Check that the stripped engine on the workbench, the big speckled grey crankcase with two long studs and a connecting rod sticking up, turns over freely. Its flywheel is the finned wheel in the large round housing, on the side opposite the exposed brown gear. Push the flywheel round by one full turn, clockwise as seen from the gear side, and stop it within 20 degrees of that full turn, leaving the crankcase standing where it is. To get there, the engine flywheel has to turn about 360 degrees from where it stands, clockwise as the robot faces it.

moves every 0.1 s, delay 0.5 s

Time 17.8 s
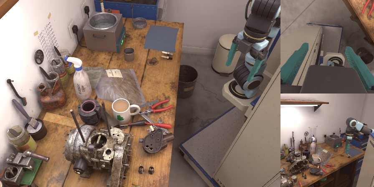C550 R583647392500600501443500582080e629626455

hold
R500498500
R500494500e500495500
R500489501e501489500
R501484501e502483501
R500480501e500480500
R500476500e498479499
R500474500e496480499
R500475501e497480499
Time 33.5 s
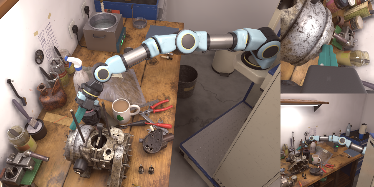C550 R430703371453564440423436492000e542654445

R498473489492504502500
R497472479491504503500
R496478473491504503500
R496486469490504503500
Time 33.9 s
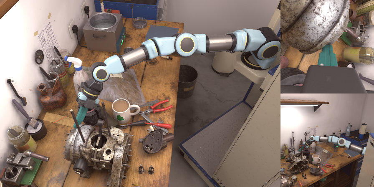C550 R431709376457570443422439484000e542656445

R496494469491503502500
R497503480494502501500
R499510495498501501500
R501509508502499500500
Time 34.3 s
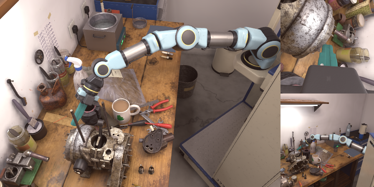C550 R430699372452564439424436493000e543650447

R503505515505498499500
R504510520508497498500
R505514523509497497500
R505519523510496497500
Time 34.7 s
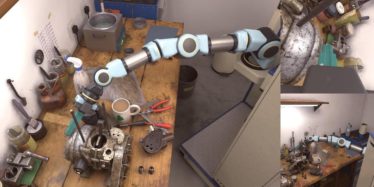C550 R428696361448555435425434504000e543656440

R504520520510496497500
R504519514508497498500
R503515509506497499500
R503506509
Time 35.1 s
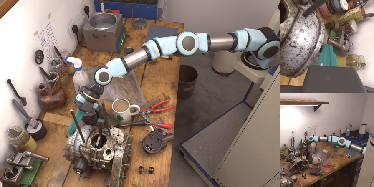C550 R429699366450559437425434499000e543654443

R502496511
R501485511500497503500
R502480508499493506500
R503476505498491508500
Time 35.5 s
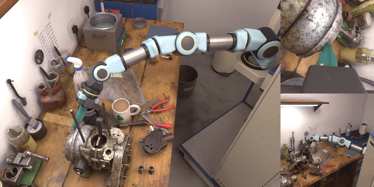C550 R431706374455568442423438487000e542655445

R503474503498490509500
R505473500498490509500
R508475498498490509500
R510474495498489510500
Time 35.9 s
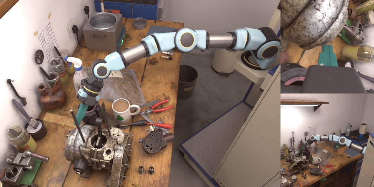C550 R431706379457570443424438482000e542652449

R510475493498489509500
R509479493499491508500
R508484494499493506500
R505490497499496503500
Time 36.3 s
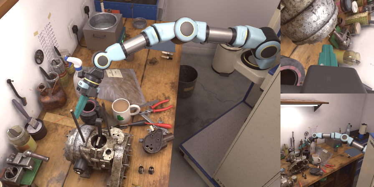C550 R433695380457562435436428474000e542647457

hold
R501499500
hold
R502498502500500500540
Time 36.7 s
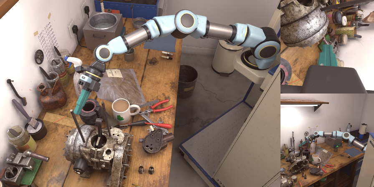C550 R437685377459555427451419467000e543643463

R505495507500500500540
R510490515500500500540
R516485524500500500540
R521482529500500500540
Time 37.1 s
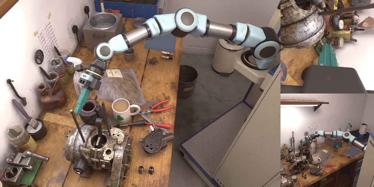C550 R438683376460553425454418466000e543643464

R526480529500500500540
R529480527500500500540
R532480524500500500536
R534481522
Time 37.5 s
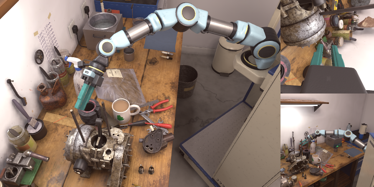C550 R441680381460553425454418466022e544639469

R535481519
R535483517
R529486512
R521490509
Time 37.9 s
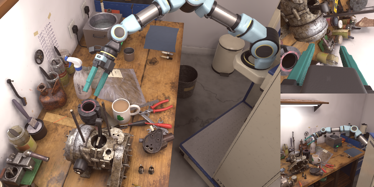C550 R452672393460553426454418466058e552626485

R511495504
R504498501
hold
hold
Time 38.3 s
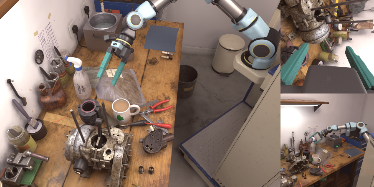C550 R467665401459553426454418466080e564614498

hold
hold
hold
R500499500
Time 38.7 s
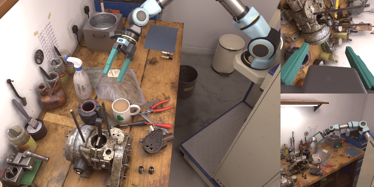C550 R471663403460553426454418466080e568611502

hold
hold
hold
hold
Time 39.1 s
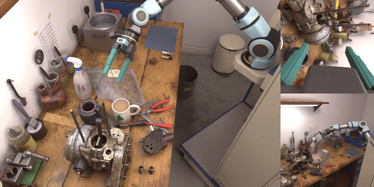C550 R471663402460553426454418466080e568611502

hold
hold
hold
hold
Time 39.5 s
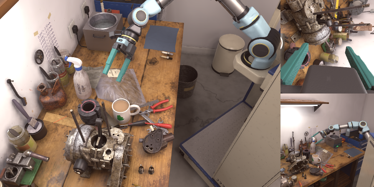C550 R471663402460553426454418466080e568611502

done
